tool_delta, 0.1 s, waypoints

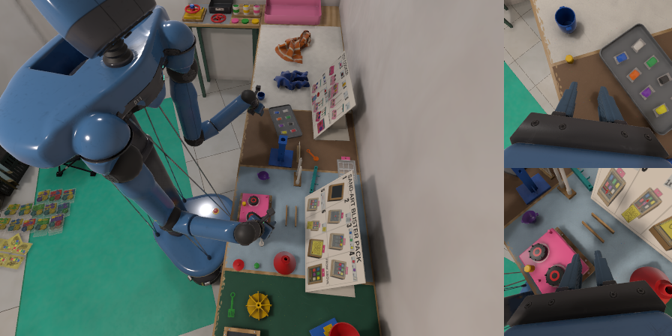R 43 1082 437, 41 76 50, 77 0 -64, 26. L 3 1124 1110, 20 87 44, 84 8 -53, 40. Base. Camera 1191, -2 84 55, 100 3 0

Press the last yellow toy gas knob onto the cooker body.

R500500500500500500500 L559447545507516474500 B500499500
